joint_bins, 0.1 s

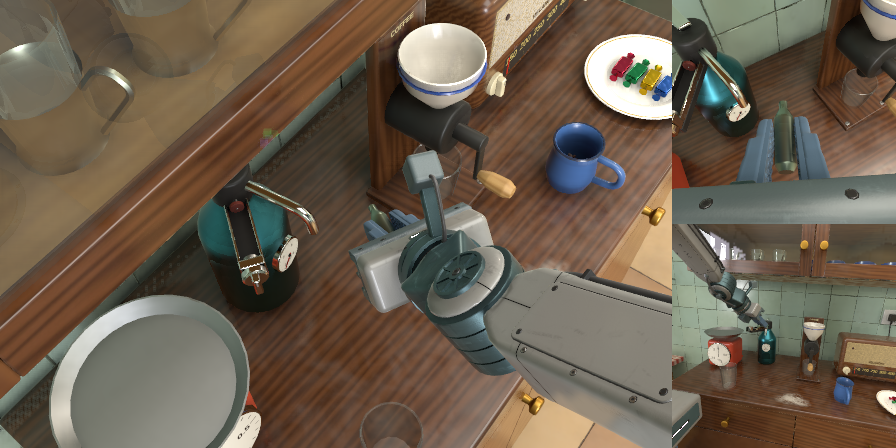R joints -14 7 54 129 66 -10 112, 286 470 1137, 37 68 -63, 89 -46 3, 17. Torso joints 562. Camera -23 233 1742, 39 39 -84, 63 -78 -7

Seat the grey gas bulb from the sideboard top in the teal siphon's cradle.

117 134 130 125 137 108 129 0 128
